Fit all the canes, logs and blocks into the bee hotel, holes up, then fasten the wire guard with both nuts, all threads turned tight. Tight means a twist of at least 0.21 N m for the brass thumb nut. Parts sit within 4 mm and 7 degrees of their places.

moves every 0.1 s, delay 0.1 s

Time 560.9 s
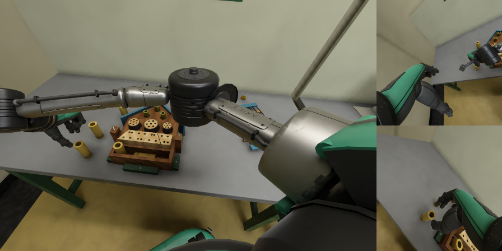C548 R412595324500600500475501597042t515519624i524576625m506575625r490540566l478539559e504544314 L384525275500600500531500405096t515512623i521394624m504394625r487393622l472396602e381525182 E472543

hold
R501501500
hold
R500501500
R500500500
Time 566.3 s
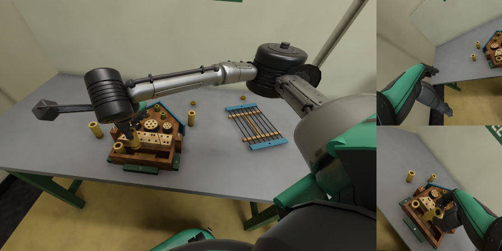C548 R462582321500600500476500597023t515529624i524567625m506566625r490543556l478542551e547537330 L384525275500600500531500405096t515512623i521394624m504394625r487393622l472396602e381525182 E472543

Rt501509498
Rt501508498i499495499m500497499
Rt501507498i499496499
R501500500t501505499m500498499r500500501l500499501
R501502500501500500500i500497499l500499502
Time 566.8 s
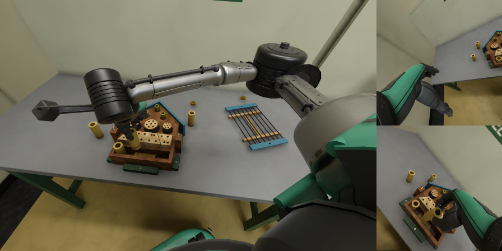C548 R462582321500600500476500597023t515528624i524567626m506566625r490543556l478542551e547537330 L384525275500600500531500405096t515512623i521394624m504394625r487393622l472396602e381525182 E472543

R502504500r500499502
R501508500501500500500t500507498i500496499
R501511501t500508498m500497499
R499512500t501509498i499495499r500501499l501500499
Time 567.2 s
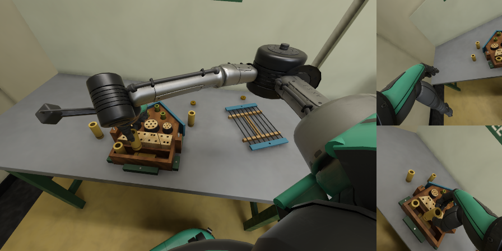C548 R463584321500600501476499597024t516528624i524567625m506566625r490542558l478541552e547538330 L384525275500600500531500405096t515512623i521394624m504394625r487393622l472396602e381525182 E472543

R497511501t501509498m500496499
R497508500r499501498l500501499
R498504500
R499501500
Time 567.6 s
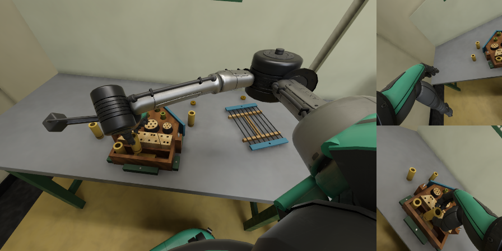C548 R462589321500600501476499597023t515528624i524567625m506566625r490543557l478541551e547540330 L384525275500600500531500405096t515512623i521394624m504394625r487393622l472396602e381525182 E472543

hold
R500500500
hold
Rt501507498m500497499
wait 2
R500500499t501508498
R500502499t501510498m500496499
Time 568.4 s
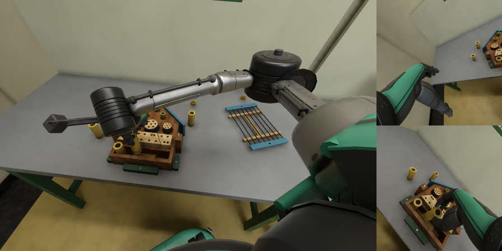C548 R461589321500600501476499597023t515528624i524567625m506566625r489543556l478542551e547540330 L384525275500600500531500405096t515512623i521394624m504394625r487393622l472396602e381525182 E472543

R500505499i499494499
R500507500
R501508500t501509498
R501508500t501508498i499495498
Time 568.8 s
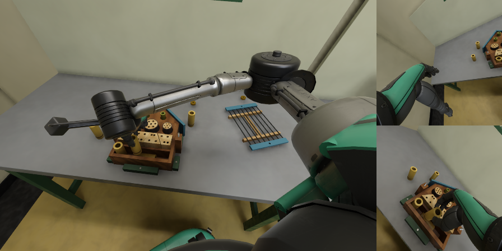C548 R461591321500600501476499597023t515528624i524567626m506566625r489543556l478542551e546541330 L384525275500600500531500405096t515512623i521394624m504394625r487393622l472396602e381525182 E472543

Rt501506499i499496499m500498499
R500501500500500501500t501505499r500500501l501499501
hold
Rr500499501
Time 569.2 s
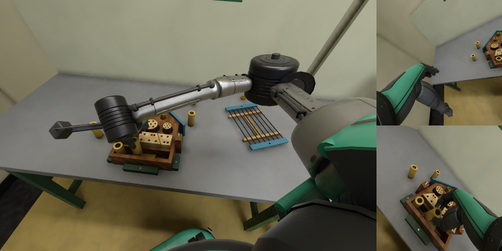C548 R461593321500600501476499597024t516528624i524567626m506566625r489543556l478542551e547542329 L384525275500600500531500405096t515512623i521394624m504394625r487393622l472396602e381525182 E472543

Rr500499501
hold
R500501500
R500505500500500499500
R500510500e498500500
R500514500
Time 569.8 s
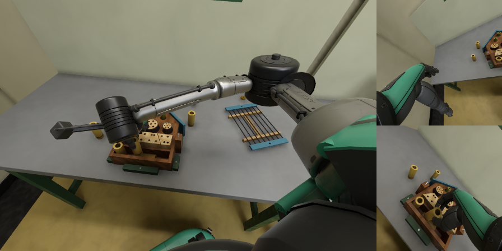C548 R461594321500600501476499597024t516528624i524567626m506566625r490542558l478541552e547542329 L384525275500600500531500405096t515512623i521394624m504394625r487393622l472396602e381525182 E472543

R500516500
R500512500
hold
Rt500507499
